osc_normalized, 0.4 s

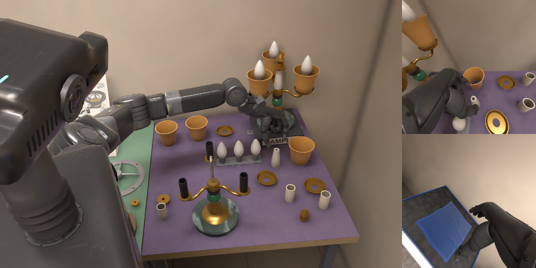R 339 -518 510, 0 0 -100, 100 0 0, 96, tips 15 -12 123, 21 106 124, 4 106 125, -13 107 122, -28 104 102. L 568 386 113, 5 -37 -93, -99 -15 0, 32, tips 15 -14 124, 15 -79 125, 6 -43 74, -10 -40 66, -22 -39 60. Base. Camera 91 -308 811, 24 74 -62, 93 -37 -8

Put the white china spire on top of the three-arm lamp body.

[0.003, -0.001, -0.001, 0.000, 0.000, 0.000, -1.00, 0.000, 0.000, 0.000, 0.000, 0.000, 0.000, 0.000, 0.000, 0.000, 0.000, 0.000, 0.000, 0.000, 0.000, 0.000, 0.008, -0.002, -0.049, 0.004, 0.005, 0.028, 0.33, 0.000, 0.000, 0.000, 0.000, 0.000, 0.000, 0.000, 0.000, 0.000, 0.000, 0.000, 0.000, 0.000, 0.000, 0.000, 0.000, 0.000, 0.000]
